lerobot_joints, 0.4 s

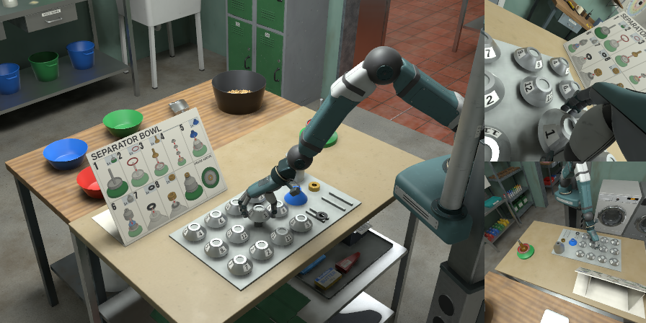R joints -59 48 105 -10 0, 347 516 54, 1 1 -100, 51 86 1, 69, tips 15 4 124, 24 88 125, 7 88 125. Torso joints 755. Base. Camera -883 1121 1158, 76 -34 -55, -41 -91 0
{"j1.pos": -59.4, "j2.pos": 47.8, "j3.pos": 104.5, "j4.pos": -9.9, "j5.pos": -0.3, "grip.pos": 72, "thumb_x.pos": 15.3, "thumb_y.pos": 4.2, "thumb_z.pos": 124.4, "index_x.pos": 24.0, "index_y.pos": 87.6, "index_z.pos": 125.2, "middle_x.pos": 6.7, "middle_y.pos": 88.1, "middle_z.pos": 125.3, "t1.pos": 754.7, "forward.pos": 0.0, "left.pos": 0.0, "turn_left.pos": 0.0}

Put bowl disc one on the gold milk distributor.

{"j1.pos": -52.8, "j2.pos": 39.8, "j3.pos": 110.4, "j4.pos": -7.8, "j5.pos": -0.4, "grip.pos": 56, "thumb_x.pos": 15.8, "thumb_y.pos": 8.7, "thumb_z.pos": 124.6, "index_x.pos": 23.8, "index_y.pos": 85.7, "index_z.pos": 125.3, "middle_x.pos": 6.6, "middle_y.pos": 85.9, "middle_z.pos": 125.2, "t1.pos": 754.6, "forward.pos": 0.2, "left.pos": 0.0, "turn_left.pos": 0.0}
